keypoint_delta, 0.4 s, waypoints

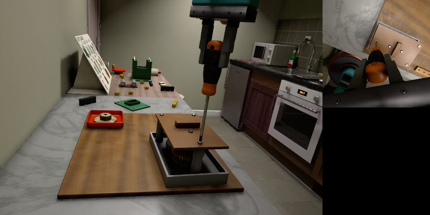R 106 44 448, -2 100 -2, -75 0 66, 33. Camera 334, 3 32 95, 100 -9 0

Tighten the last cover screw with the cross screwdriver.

R499493500505500525500500475
